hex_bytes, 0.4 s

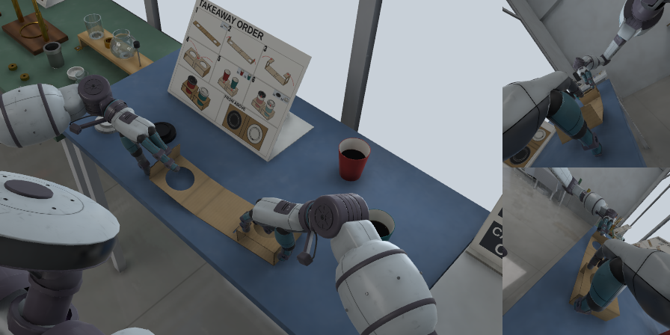R 25 1007 717, -15 98 13, -77 -20 60, 54, tips 21 8 153, 21 110 154, 9 54 93. L -232 1004 937, 49 79 -37, -62 61 48, 81, tips 21 12 152, 21 -126 154, 8 -54 93. Base. Camera 1067, 0 73 68, 100 0 0

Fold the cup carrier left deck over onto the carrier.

80686669D84E781806A1580080080080B7F28008008008008127618439957D87FB516800800800800800800800800800800800800
